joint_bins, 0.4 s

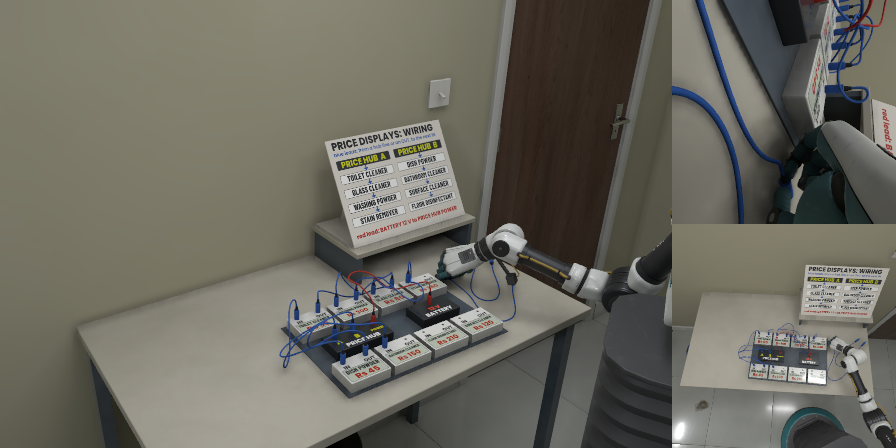R joints 19 17 87 25 -53 -66, 596 -351 1, 48 -43 -76, 66 75 -1, 1, tips 18 35 105, 19 58 107, 7 43 70, -10 40 62, -21 39 57. Torso joints 350. Base. Camera 159 1202 899, 41 -81 -42, -89 -46 2

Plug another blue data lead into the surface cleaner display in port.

131 132 144 127 110 137 0 128 124 131 127 133 131 128 128 125 128 128 125 128 129 125 128 128 128 128
